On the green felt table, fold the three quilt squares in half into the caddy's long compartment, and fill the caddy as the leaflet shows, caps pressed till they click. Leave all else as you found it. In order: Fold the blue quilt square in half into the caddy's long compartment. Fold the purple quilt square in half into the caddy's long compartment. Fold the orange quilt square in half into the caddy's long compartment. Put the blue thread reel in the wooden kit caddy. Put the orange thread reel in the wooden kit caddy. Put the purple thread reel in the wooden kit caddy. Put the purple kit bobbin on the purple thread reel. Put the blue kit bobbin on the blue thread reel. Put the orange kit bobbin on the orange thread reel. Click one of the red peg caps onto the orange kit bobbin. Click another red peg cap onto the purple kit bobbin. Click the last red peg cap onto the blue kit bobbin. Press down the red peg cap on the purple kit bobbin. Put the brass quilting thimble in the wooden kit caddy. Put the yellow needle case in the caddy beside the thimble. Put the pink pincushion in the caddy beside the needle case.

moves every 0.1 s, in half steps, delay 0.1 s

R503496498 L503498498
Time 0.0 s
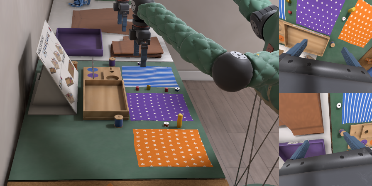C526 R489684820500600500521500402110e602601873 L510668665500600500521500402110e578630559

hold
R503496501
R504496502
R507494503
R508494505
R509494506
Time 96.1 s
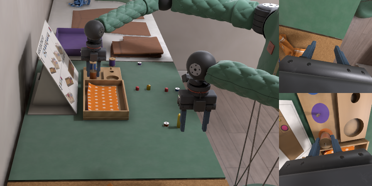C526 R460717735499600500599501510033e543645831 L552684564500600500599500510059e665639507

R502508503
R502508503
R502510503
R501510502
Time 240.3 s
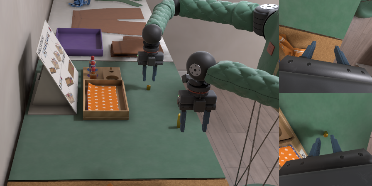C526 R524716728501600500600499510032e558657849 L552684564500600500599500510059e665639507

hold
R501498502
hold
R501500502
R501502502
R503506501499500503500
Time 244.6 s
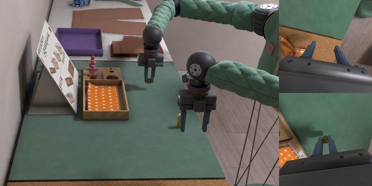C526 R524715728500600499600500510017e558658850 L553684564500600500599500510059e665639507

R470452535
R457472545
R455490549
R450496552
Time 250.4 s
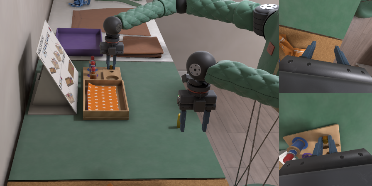C526 R479722772500600500600500510017e569656861 L553684565500600500599500510059e665638507

hold
hold
R500498500500500500515
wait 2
R503498501
R503496501
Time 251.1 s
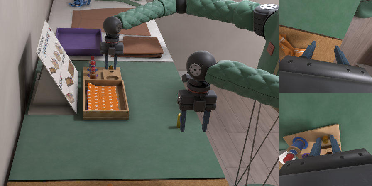C526 R479722772500600500600500510032e569656861 L553684565500600500599500510059e665638507

hold
hold
hold
R503486501
R503472501
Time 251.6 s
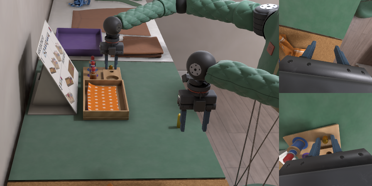C526 R479722772500600500600500510032e569656861 L553684565500600500599500510059e665638507

R501458502
R502448499
R508438490499500498500
R516436476
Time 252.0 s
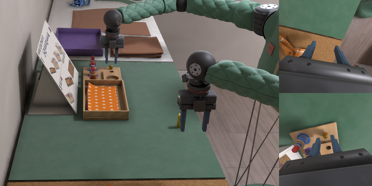C526 R479712772500600500600500510032e570654861 L553684565500600500599500510059e665638507

R528452454
R540480435e474494476
R543492429
R543494429
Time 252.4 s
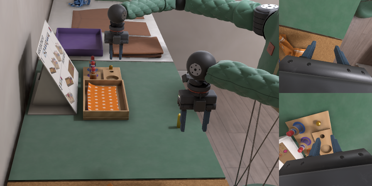C526 R486705761500600500600500510032e567652859 L553684565500600500599500510059e665638507

R543494429
R546494427
R545494428e465504463
R542496431e466498464
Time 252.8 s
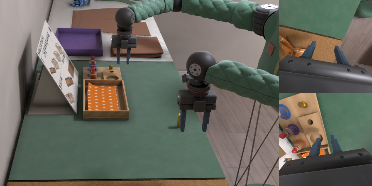C526 R495704745500600500600500510032e561653854 L552684565500600500599500510059e665639507

R545494428
R545494428
R543494429
R542496431
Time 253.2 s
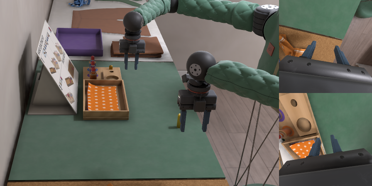C526 R504703729500600500600500510032e554652846 L553684564500600500599500510059e665639507

R544494430
R544494430
R544494430e462504443
R544494430e462498439
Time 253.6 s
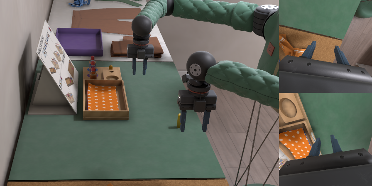C526 R513703713500600500600500510032e547654836 L553684564500600500599500510059e665639507

R544494430
R543496429500500500503
R541494430
R544494430
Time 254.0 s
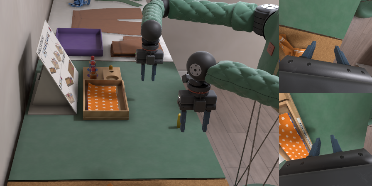C526 R522702697500600501600500510032e539653823 L553684564500600500599500510059e665638507

R546494429e467500428
R544494430
R545494428
R545496428
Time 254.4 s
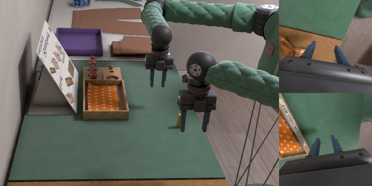C526 R532701680500600501600500510035e532653808 L553684564500600500599500510059e665639507

R544496430
R542494431
R542494431
R546494429e483500416
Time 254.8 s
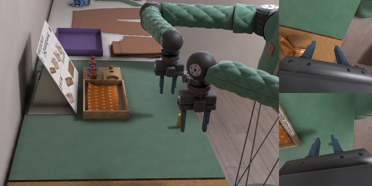C526 R541701664500600500600500510035e527654791 L553684564500600500599500510059e665639507

R544494430e487498414
R542494431e490502415
R535504443e493510429
R528512457
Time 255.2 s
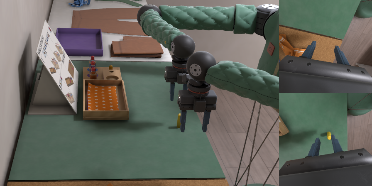C526 R550700649500600501600500510035e524653773 L553684564500600500599500510059e665638507

R517524478
R508532495
R501528502
R501518502
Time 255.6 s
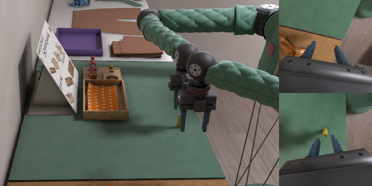C526 R552706644500600500600500510035e523656766 L552684564500600500599500510059e665638507

R501510502
hold
hold
hold
hold
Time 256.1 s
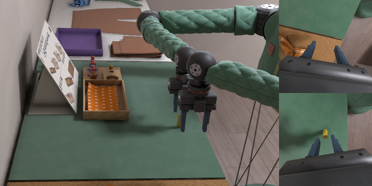C526 R552709644500600500600500510035e524658766 L553684564500600500599500510059e665638507

hold
R502496503
hold
R500498504
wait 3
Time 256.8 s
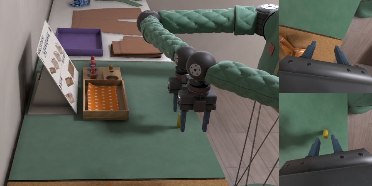C526 R552709644500600500600500510035e524658767 L553684564500600500599500510059e665638507

R503498501
R503504501498500501500
R503508501
R503508501
R501508502
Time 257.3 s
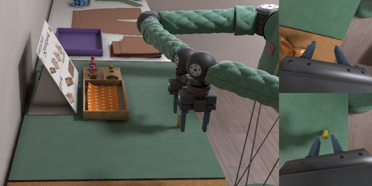C526 R552710644500600500600500510035e524659767 L553684564500600500599500510059e665638507

R501508502
R501508502
R501508502
R501508502
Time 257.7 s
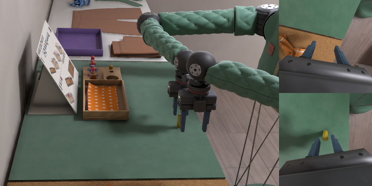C526 R552713644500600500600500510035e524660767 L553684564500600500599500510059e665638507

R501508502
R504510502
R504510502
R501508502
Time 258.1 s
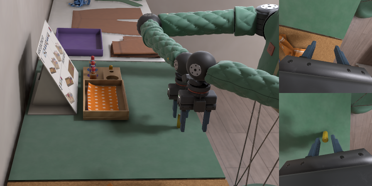C526 R552715644500600500600500510035e524662767 L553684564500600500599500510059e665638507

R501508502
R501508502
R502508503
R502508503
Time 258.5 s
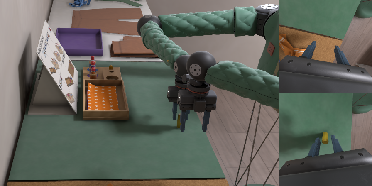C526 R552718644500600500600500510035e524663767 L553684564500600500599500510059e665638507

R501508502
R501508502
R501508502
R501506502
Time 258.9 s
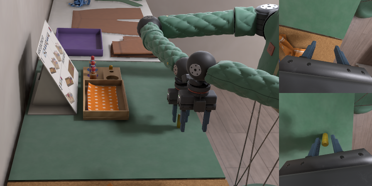C526 R552720644500600500600500510035e524665767 L553684564500600500599500510059e665638507

hold
hold
R501496502500500500494
hold
hold
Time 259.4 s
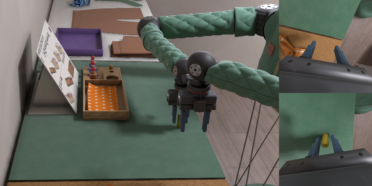C526 R552721644500600500600500510035e524666767 L553684564500600500599500510059e665638507

hold
R502498503500500500494
hold
R501496502500500500494
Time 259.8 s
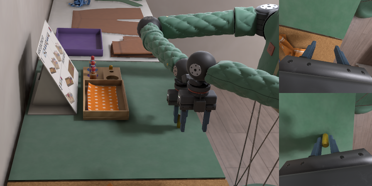C526 R552721644500600500600500510023e524665767 L553684564500600500599500510059e665638507

R503496501
R503498501498500501494
hold
R502496503500500500500
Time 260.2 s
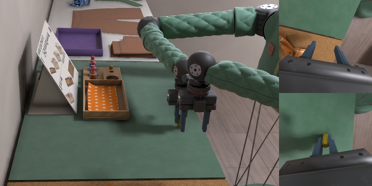C526 R552721644500600499600500510018e524666767 L553684564500600500599500510059e665638507

hold
hold
R501488502
R501478502
R501466502e497480492
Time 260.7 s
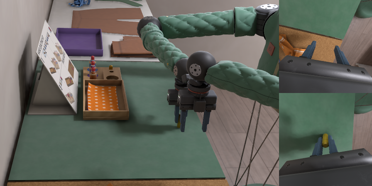C526 R552720644500600500600500510018e524665767 L553684564500600500599500510059e665638507

R501454502
R500442504
R497440511
R483446529
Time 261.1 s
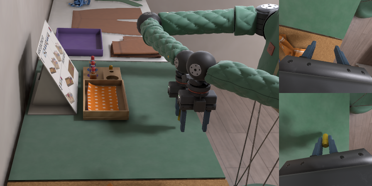C526 R552711644500600500600500510018e524660767 L553684564500600500599500510059e665638507

R469460549
R461476566
R456490574
R457498571e512496568
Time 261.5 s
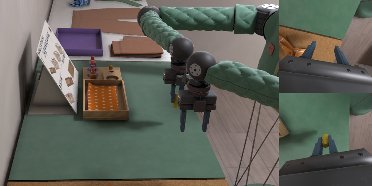C526 R546703654500600499600500510018e524655778 L553684564500600500599500510059e665638507

R458498569
R458496569
R459496567
R458496569
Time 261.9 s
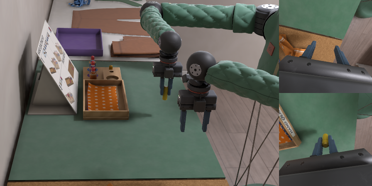C526 R537702669500600499600500510018e528654795 L553684564500600500599500510059e665638507

R459496570
R459496567
R458496569e522498555
R459498567e523496552
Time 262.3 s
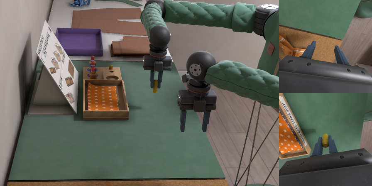C526 R527702684500600499600500510018e533654810 L553684564500600500599500510059e665638507

R459498567e524494554
R457498571e525498552
R455496575503500501500
R457496571
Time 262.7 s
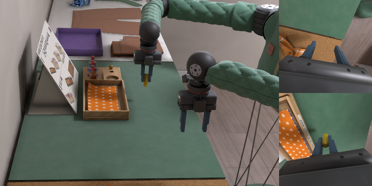C526 R518702699500600499600500510018e539653823 L553684564500600500599500510059e665639507

R459496567
R458496569
R459496570
R461496569
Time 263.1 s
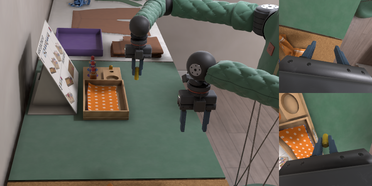C526 R508702714500600501600500510018e546653834 L553684564500600500599500510059e665639507

R459496567e525498536
R458498569e522496528
R456496570e522496528 Le488500503
R459498567e519502523
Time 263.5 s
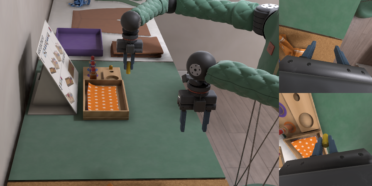C526 R499702729500600500600500510018e552652843 L552684564500600500599500510059e665637507

R461498569e519506523 Le485510502
R456494570e519498523
R457500571e517504520
R458492569e515500517
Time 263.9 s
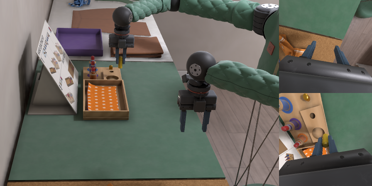C526 R490702743500600500599500510018e558651850 L553685564500600500599500510059e665639507

R465500562e513502513
R474510545e504502502 Le489500502
R482522532
R492530514
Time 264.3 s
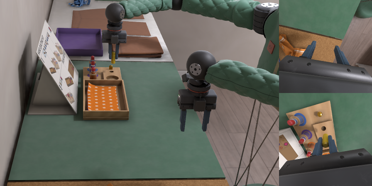C526 R482702756500600500599500510018e562650854 L553684565500600500599500510059e665638507

R498526504
R503526501
R503516501
R503506501
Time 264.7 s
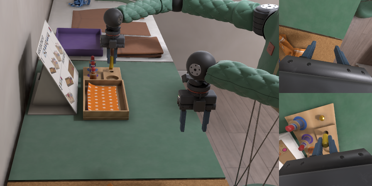C526 R480709758500600501600500510018e562653855 L552684565500600500599500510059e665638507

hold
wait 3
R502498499
hold
hold
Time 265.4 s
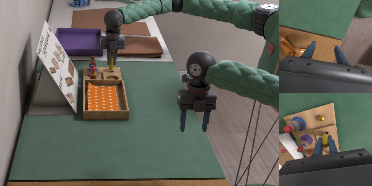C526 R480710758500600501600500510018e562654855 L553684565500600500599500510059e665638507

hold
R501498502497500499500
R502500503
R503502505
R504504502
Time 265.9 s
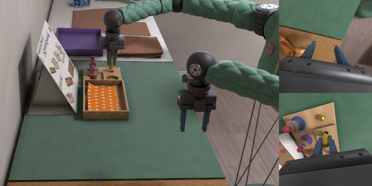C526 R480710758500600499600500510018e563654855 L553684565500600500599500510059e665638507

R503504501
R503504501
R501504502
R501504502
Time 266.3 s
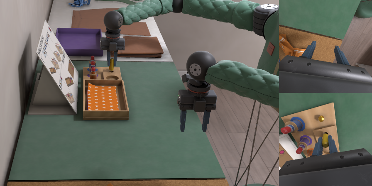C526 R481712758500600500600500510018e563654855 L553684565500600500599500510059e665638507

R503504501
R503504501
R501504502
R501504502
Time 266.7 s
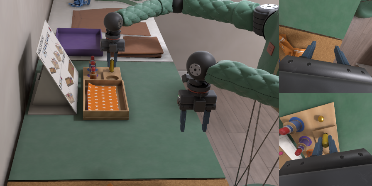C526 R481713758500600500600500510018e563655855 L553684565500600500599500510059e665638507

R503502501
R503502501
R500504500
R500504500
